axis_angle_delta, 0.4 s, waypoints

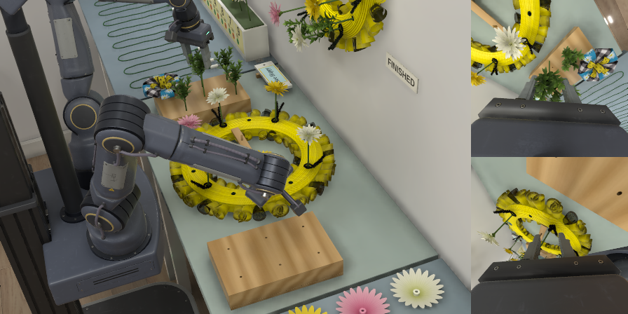R 416 -271 111, 17 66 -73, -84 -29 -46, 37. L 395 202 211, 11 9 -99, -63 78 0, 49. Base. Camera 59 -1425 1136, 19 77 -61, 94 -31 -10

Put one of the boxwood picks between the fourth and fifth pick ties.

right position: -0.8 0.1 -0.8; rotation: -0.30 -0.69 0.65 10.2
left position: -4.2 -10.8 -0.3; rotation: 0.00 0.03 -1.00 8.8; gripper: 4.3
